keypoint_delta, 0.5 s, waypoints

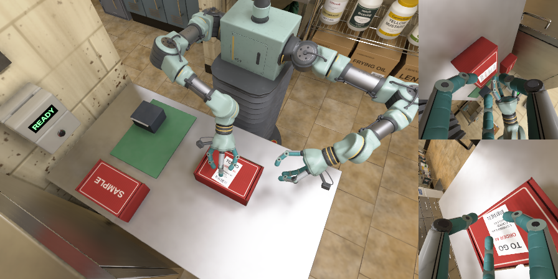R -10 838 332, -8 78 -61, 10 62 78, 54, tips 0 -30 147, 32 20 147, -31 20 147. L 205 810 304, -82 57 -8, -20 -41 -89, 44, tips 0 30 147, 26 -15 146, -26 -15 147. Base. Camera 985, -6 88 48, 100 7 0

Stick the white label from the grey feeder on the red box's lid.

R469466608500507507499496493t500500500i495496499m504496499 L500500500498498497500502505t500500500i500500500m500500500 B500500500
